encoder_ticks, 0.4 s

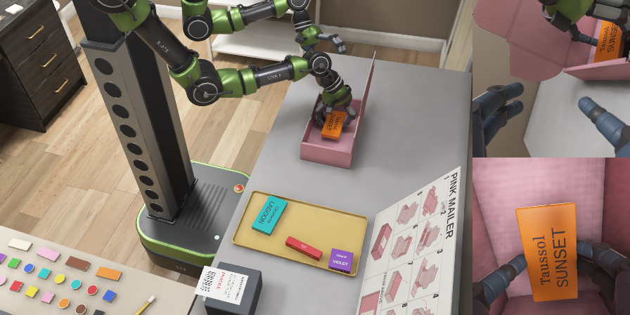R joints -36 19 72 -26 -60 -136, 555 77 38, 0 0 -100, -100 1 0, 53, tips 0 -35 145, 12 35 146, -12 35 147. L joints 27 -12 113 36 -92 -38, 508 245 156, 84 -45 -31, -43 -20 -88, 63, tips 0 41 145, 12 -40 146, -12 -40 146. Torso joints 694. Base. Camera 715 -1003 1096, -29 60 -75, 93 35 -9
1634,2264,2867,1749,1367,498,53,0,-35,145,12,35,146,-12,35,147,2355,1912,3332,2454,999,1617,63,0,41,145,12,-40,146,-12,-40,146,694,0,0,2048

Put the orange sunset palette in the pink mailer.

1634,2265,2836,1740,1396,516,38,0,-25,143,12,25,145,-12,25,145,2355,1912,3332,2454,999,1616,63,0,40,145,12,-40,146,-12,-40,146,694,0,0,2048
